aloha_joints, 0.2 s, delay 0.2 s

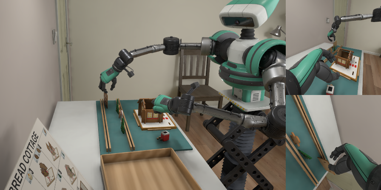R joints 94 23 -96 58 59 -68 15, 686 -215 951, -5 -52 -85, 95 25 -21, 19, tips 15 30 125, 24 64 125, 6 64 125, -10 40 66, -21 39 59. L joints 30 52 -25 99 114 -61 -22, 467 140 967, -26 -65 -72, -72 63 -31, 42, tips 15 -18 124, 24 -76 125, 7 -76 125, -10 -40 66, -22 -39 59. Torso joints 273. Base. Camera 788 1154 1387, -20 -93 -32, -98 20 5
[0.524, 0.899, -0.441, 1.725, 1.988, -1.063, -0.383, 0.44, 0.015, -0.018, 0.124, 0.024, -0.076, 0.125, 0.007, -0.076, 0.125, -0.010, -0.040, 0.066, -0.022, -0.039, 0.059, 1.642, 0.409, -1.683, 1.008, 1.025, -1.188, 0.270, 0.20, 0.015, 0.030, 0.125, 0.024, 0.064, 0.125, 0.006, 0.064, 0.125, -0.010, 0.040, 0.066, -0.021, 0.039, 0.059, 0.273, 0.000, 0.000, 0.000]

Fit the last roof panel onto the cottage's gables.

[0.523, 0.898, -0.441, 1.723, 1.988, -1.064, -0.387, 0.44, 0.015, -0.018, 0.124, 0.024, -0.076, 0.125, 0.007, -0.076, 0.125, -0.010, -0.040, 0.066, -0.021, -0.040, 0.059, 1.611, 0.276, -1.832, 0.967, 0.752, -1.254, 0.488, 0.20, 0.015, 0.030, 0.125, 0.024, 0.064, 0.125, 0.006, 0.064, 0.125, -0.010, 0.040, 0.065, -0.021, 0.039, 0.059, 0.273, 0.000, 0.000, 0.000]
